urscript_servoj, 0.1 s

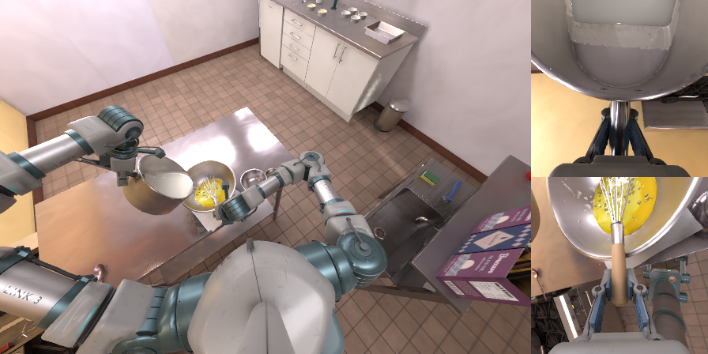R joints 72 12 -87 129 -131 86 115, 308 112 1111, 29 39 -87, 3 -92 -40, 21. L joints -37 139 45 107 -72 106 -30, 415 354 1325, -14 53 -84, -97 -24 1, 0. Torso joints 535. Base. Head -15 61. Camera 52 -11 1820, 46 -13 -88, -26 -97 0
servoj([1.2506, 0.2071, -1.5269, 2.2462, -2.2810, 1.4961, 2.0136]) # right
rq_move(200) # right
servoj([-0.6496, 2.4285, 0.7830, 1.8646, -1.2484, 1.8447, -0.5257]) # left
rq_move(255) # left
set_torso([0.535])
set_base([0.000, 0.000, 0.0000])
set_head([-0.2633, 1.0666])

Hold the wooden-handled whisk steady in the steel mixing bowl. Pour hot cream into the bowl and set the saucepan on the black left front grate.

servoj([1.2500, 0.2080, -1.5271, 2.2487, -2.2810, 1.4971, 2.0155]) # right
rq_move(255) # right
servoj([-0.6420, 2.4227, 0.7884, 1.8605, -1.2430, 1.8462, -0.5321]) # left
